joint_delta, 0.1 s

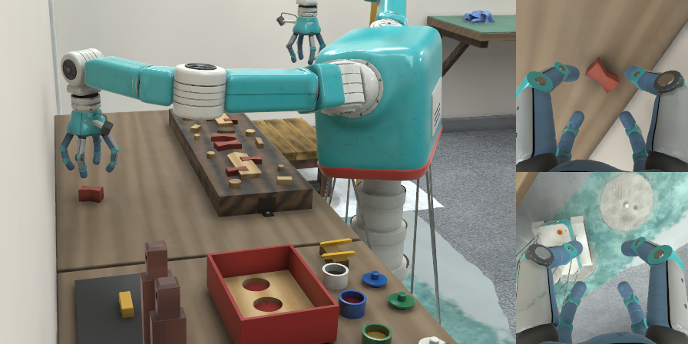R joints 105 107 -80 131 -65 93 8, 342 -382 181, -1 -1 -100, -79 -61 2, 60, tips 0 -36 123, 36 0 123, 0 37 123, -37 0 124. L joints 80 72 -67 72 -85 91 122, 573 456 79, 0 0 -100, -25 97 0, 68, tips 0 41 123, 41 0 123, 0 -41 123, -41 0 123. Torso joints 314. Base. Camera -213 1623 599, 31 -88 -36, -94 -34 3

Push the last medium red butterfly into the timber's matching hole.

R500500500500500500500499t500500500i501500501m500500500r500500500 L494498500499499493500499t500499500i499500500m500501500r501500500 B500500500
